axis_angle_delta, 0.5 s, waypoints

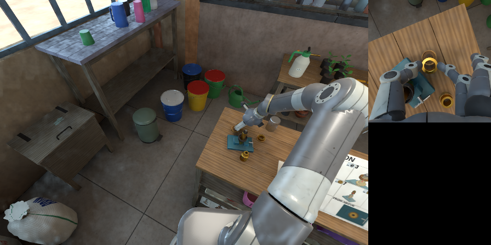R 698 -135 911, 28 25 -93, 67 -74 1, 34, tips 0 -29 175, 30 104 172, 0 28 178, -30 103 172. Base. Head 4 50. Camera 16 162 1724, 64 5 -77, 7 -100 0

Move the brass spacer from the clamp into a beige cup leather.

position: 1.4 1.4 -2.3; gripper: 1.9; thumb: 0.0 2.8 -1.1; index: 0.0 -0.5 0.2; middle: 0.0 -4.2 -2.1; ring: 0.0 -0.5 0.2
base: 0.0 0.0 0.0
